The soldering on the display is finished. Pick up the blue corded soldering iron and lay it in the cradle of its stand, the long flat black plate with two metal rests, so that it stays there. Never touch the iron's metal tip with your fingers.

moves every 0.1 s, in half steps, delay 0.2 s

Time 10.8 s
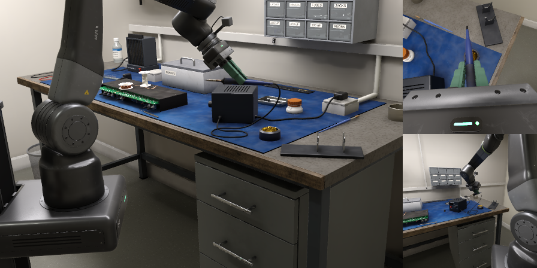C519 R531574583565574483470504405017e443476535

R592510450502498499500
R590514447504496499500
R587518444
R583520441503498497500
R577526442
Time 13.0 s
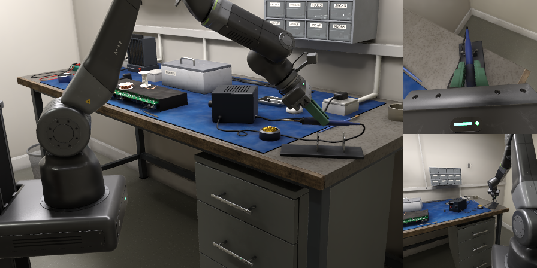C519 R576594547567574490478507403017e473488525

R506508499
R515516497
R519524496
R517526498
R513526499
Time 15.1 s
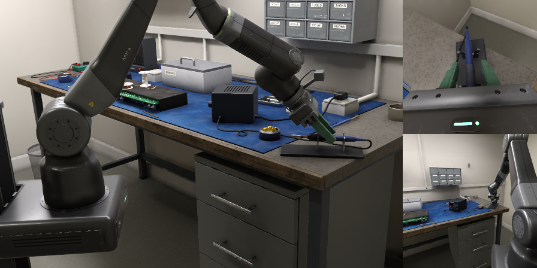C519 R581603547567574490478507403054e480492526

R464434506
R461438507500500500512
R462448505
R466456504502500500511
R470466505
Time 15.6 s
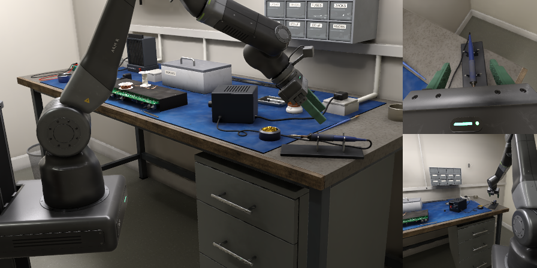C519 R573587549567573491479507403079e466483524

R476474505500498500500
R485486503
R494494499
hold
hold
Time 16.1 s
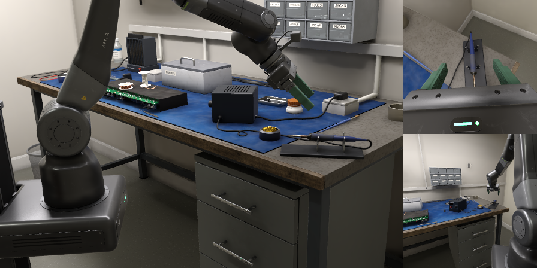C519 R567580550567574491479507402090e460480523

hold
hold
hold
hold
hold
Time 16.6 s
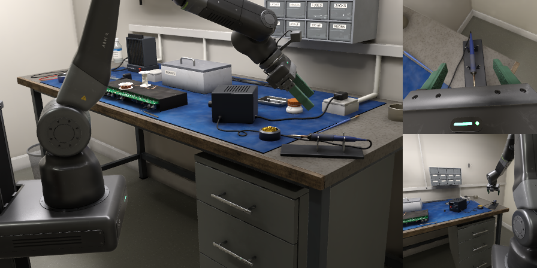C519 R567580550567574491479507402090e460480523

hold
hold
hold
hold
hold
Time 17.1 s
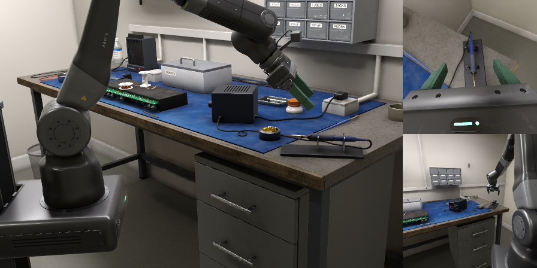C519 R567580550567574491479507402090e460480523

done
